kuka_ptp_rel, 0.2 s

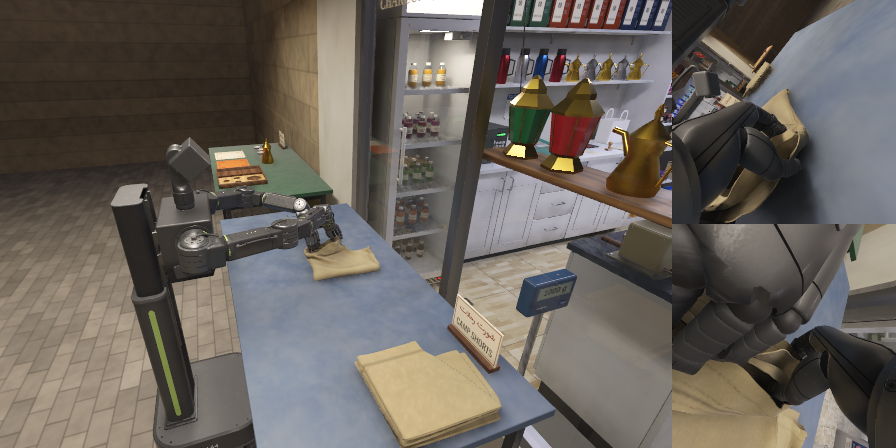R joints 87 -10 -97 41 82 -53 -29, 649 116 37, 34 -34 -88, 27 93 -25, 24, tips 12 21 104, 17 57 105, 4 57 105, -10 57 102, -23 59 92. L joints 71 48 -79 89 121 -56 -69, 525 119 34, 8 -24 -97, 5 97 -24, 25, tips 13 -20 105, 18 -58 105, 3 -58 105, -11 -58 102, -23 -59 92. Torso joints 615. Base. Camera 153 -1252 835, 31 85 -43, 94 -34 0

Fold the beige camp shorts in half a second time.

R: PTP_REL {A1 -0.28, A2 -0.75, A3 0.93, A4 -0.84, A5 -0.54, A6 0.51, A7 -0.01}
R: GRIP(29.0)
R: SET_thumb({thumb_x 0.0, thumb_y -3.4, thumb_z -0.1})
R: SET_index({index_x 0.9, index_y 2.9, index_z 0.1})
R: SET_middle({middle_x 0.0, middle_y 3.3, middle_z -0.2})
R: SET_ring({ring_x 0.0, ring_y 3.0, ring_z 0.0})
R: SET_little({little_x 0.1, little_y 3.8, little_z 0.0})
L: PTP_REL {A1 -0.54, A2 0.81, A3 0.72, A4 -0.37, A5 1.04, A6 -0.73, A7 -1.34}
L: GRIP(30.0)
L: SET_thumb({thumb_x 0.1, thumb_y 2.6, thumb_z 0.6})
L: SET_index({index_x 0.1, index_y -2.4, index_z 0.1})
L: SET_middle({middle_x -0.1, middle_y -2.9, middle_z 0.1})
L: SET_ring({ring_x 0.0, ring_y -2.3, ring_z 0.0})
L: SET_little({little_x 0.0, little_y -2.6, little_z 0.0})
